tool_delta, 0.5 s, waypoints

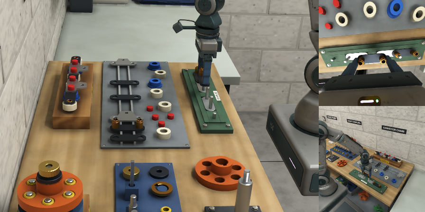R 163 620 1479, 1 100 0, -8 0 100, 81. Base. Camera 698, 2 44 90, 100 -5 0

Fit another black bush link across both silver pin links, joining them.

R490500510500500500490 B500500500
